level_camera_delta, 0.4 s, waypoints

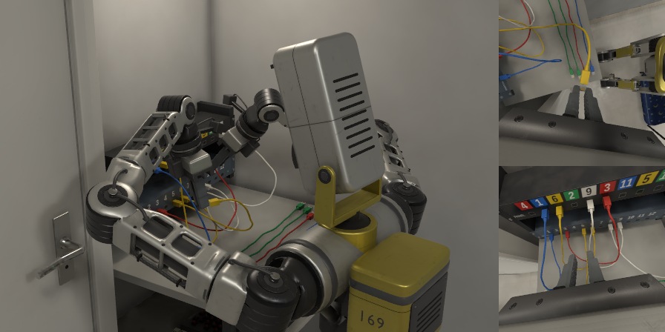R -73 613 1583, -57 77 30, 46 0 89, 20. L -98 612 1357, 21 97 11, 50 0 -87, 10. Base. Camera 832, 0 37 93, 100 0 0

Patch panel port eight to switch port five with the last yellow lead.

R557478459500454499500 L553512591501510500490 B500500500
